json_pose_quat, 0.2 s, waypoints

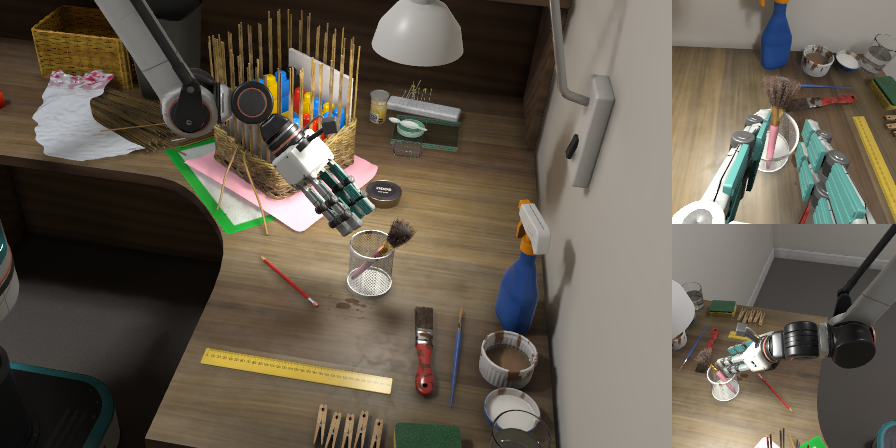R 787 109 910, 74 -19 -65, -28 -96 -3, 37. Camera 905 -893 1661, -11 78 -61, 98 17 4
{"arm": {"position": [0.787, 0.109, 0.910], "rotation": [0.043, 0.899, -0.134, 0.416], "gripper": 0.037}}

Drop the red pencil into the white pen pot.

{"arm": {"position": [0.775, 0.100, 0.907], "rotation": [0.037, 0.919, -0.166, 0.356], "gripper": 0.032}}
